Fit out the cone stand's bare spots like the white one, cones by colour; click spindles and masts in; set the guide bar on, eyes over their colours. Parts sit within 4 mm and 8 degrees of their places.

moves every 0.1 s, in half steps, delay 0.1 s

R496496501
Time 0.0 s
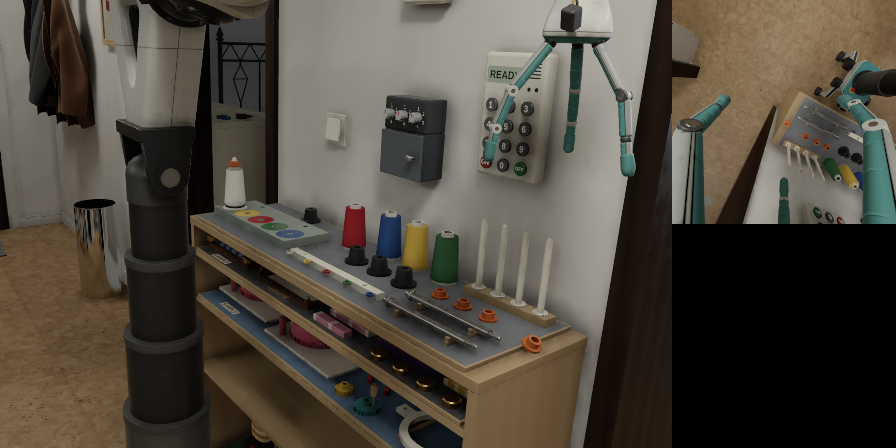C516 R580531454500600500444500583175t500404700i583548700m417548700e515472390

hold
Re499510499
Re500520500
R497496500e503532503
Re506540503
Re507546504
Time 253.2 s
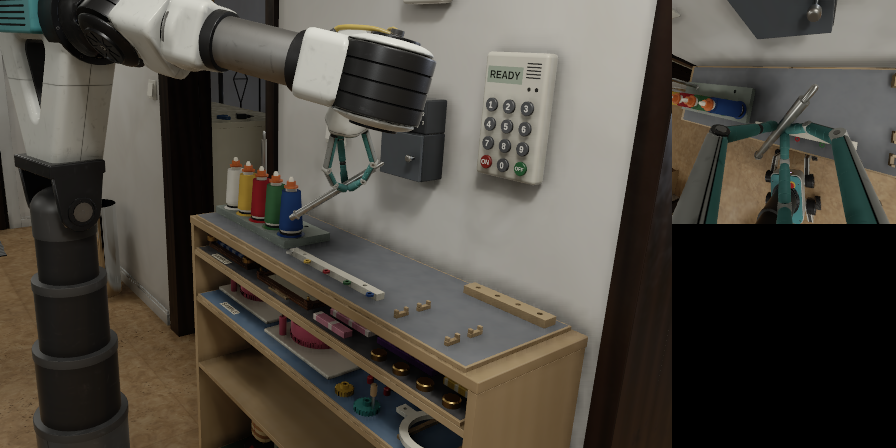C516 R511565555503587548527546415008t500483699i506504698m495504698e517507430

R498482527507488490500e511446511
R500484525506490489500e511442509
R498484527506488489500e511438509
R497484528506488489500e511436511
R497482531506486489500
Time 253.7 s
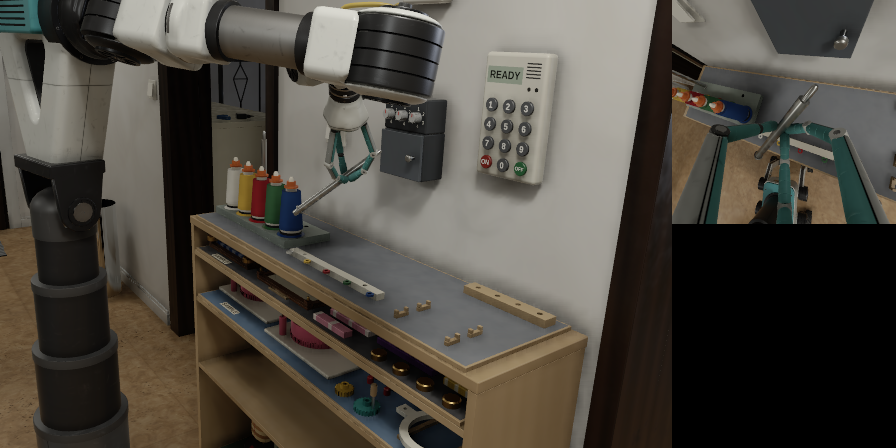C516 R511562561505585552537547420008t500483699i506504698m495504698e520496434

R495482530506486489500
R495482530506486489500
R495476541507482485500
R494468556510474479500e511390543
R492460569513468473500e508378557
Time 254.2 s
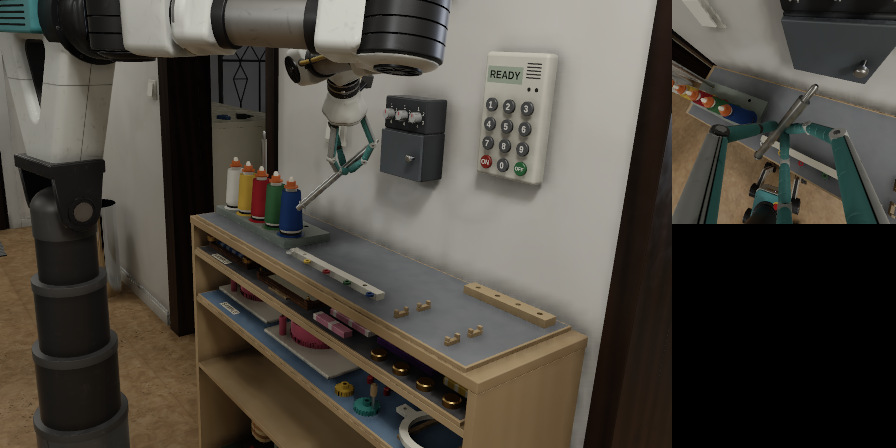C516 R511559569507582557550547427008t500483699i506504698m495504698e523487440

R489456578515464469500e505384562
R488456579516462468500e502408559
R482458579516462468500e501436561
R476460579516462468500e501450561
R471460579516462468500e501464561
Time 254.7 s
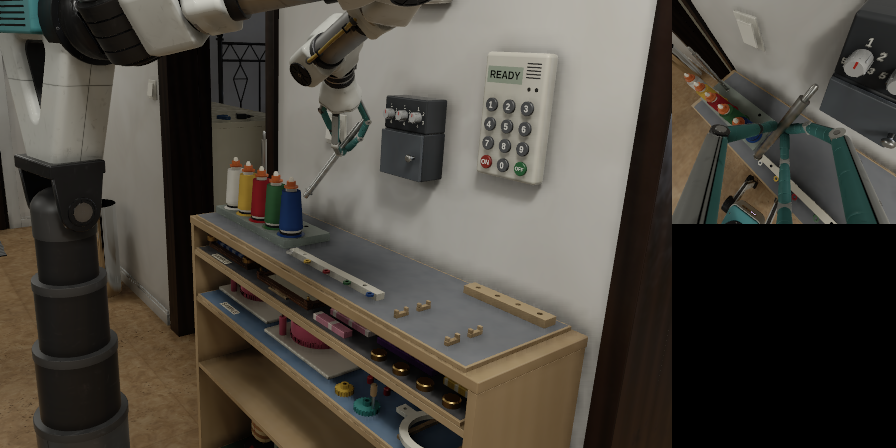C516 R509550585507574567575540447008t500483699i506504698m495504698e524467454

R466460580516462468500e502474557
R461462577516462471500e502482554
R457464576516462471500e502488554
R451466576517462469500e502496557
R448476576517462469500e503506558
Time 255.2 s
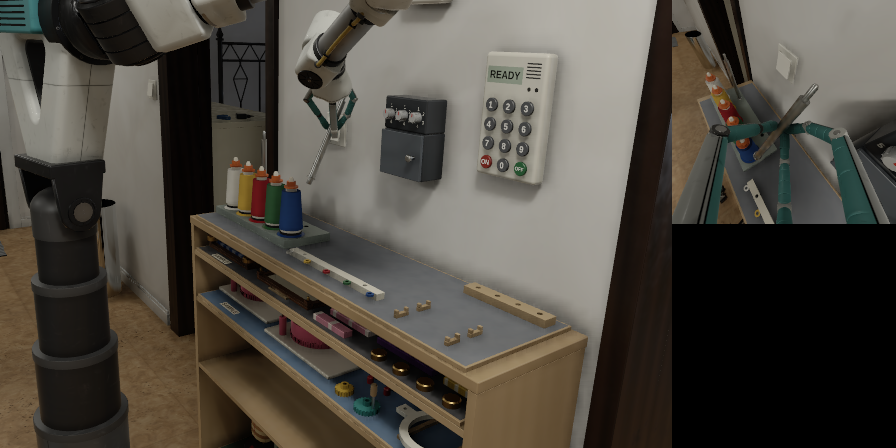C516 R502542602503565576593526474008t500483699i506504698m495504698e524462467

R447492577517462469500
R448520573516464471500e510542565
R452552569516464471500e513562568
R460582556513470476500e512576567
R470604541509478483500e512588555
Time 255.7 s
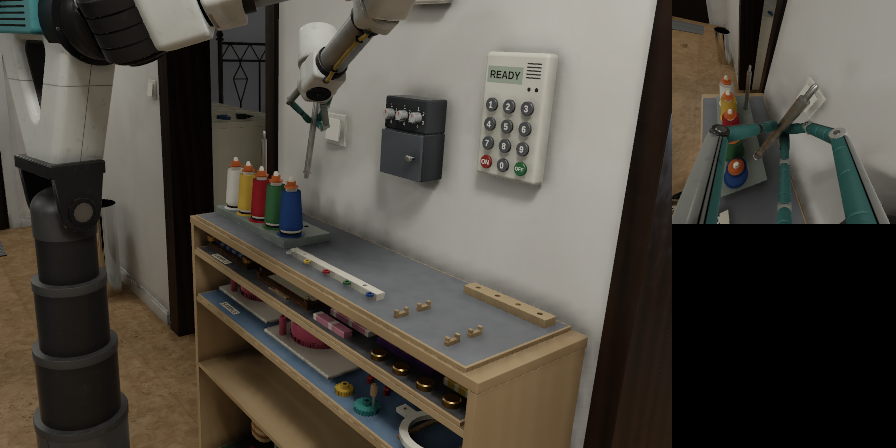C516 R491544618496556583600506501008t500483699i506504698m495504698e525469482

R480608522504488490500e511592537
R487594510503494494500e510586519
R491572503e504574510
R494550500e504552501
R497530500
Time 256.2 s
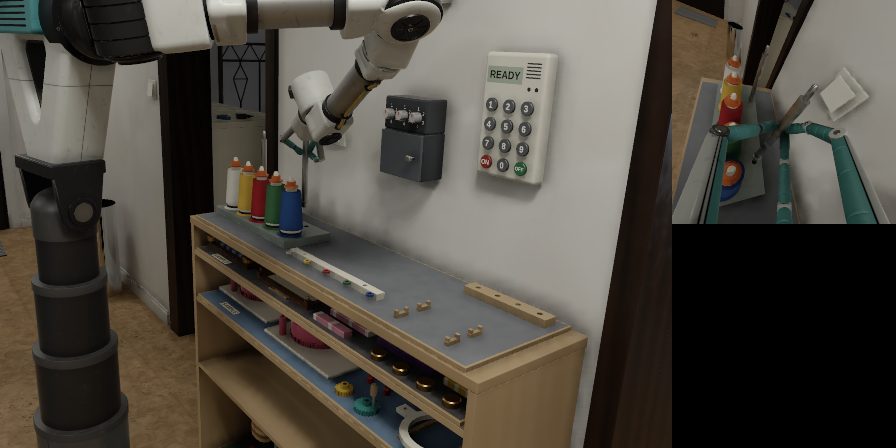C516 R488564622493553584600500508008t500483699i506504698m495504698e527484488

R496520499
hold
R497504500
hold
hold
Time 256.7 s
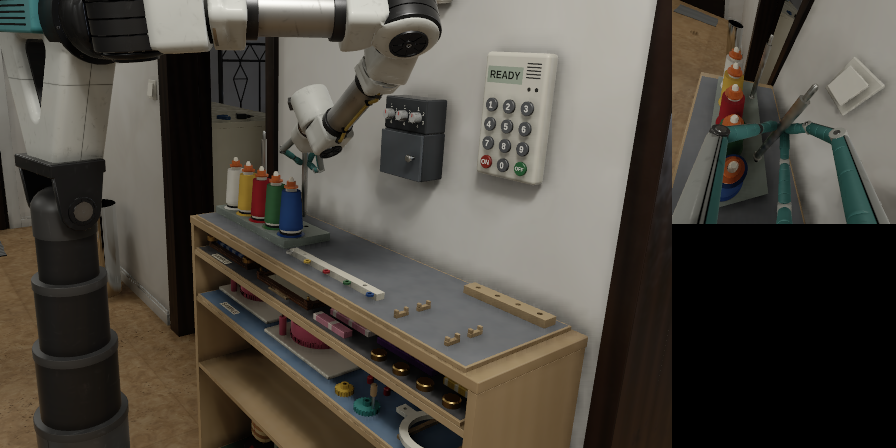C516 R488567622493553584600500509008t500483699i506504698m495504698e527487489

hold
R499506499506500500500
R504516499513500499500
R507524496
R506524497
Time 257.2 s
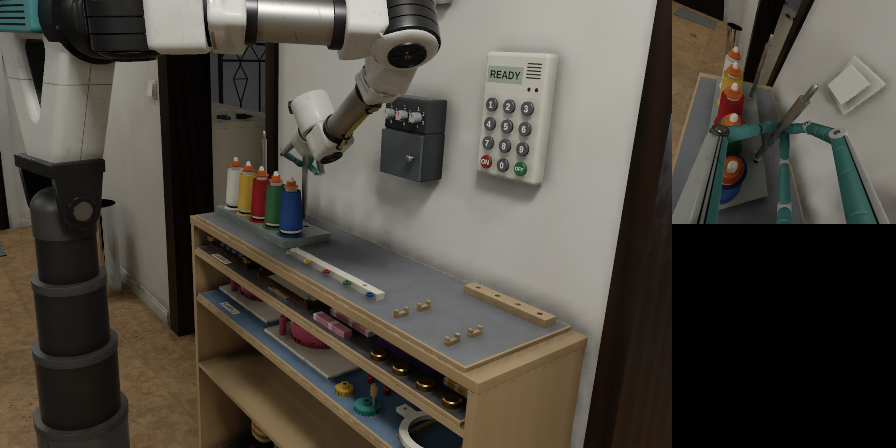C516 R489570622493550587600499508008t500483699i506504698m495504698e527494486

hold
R496502501
hold
hold
R496496499
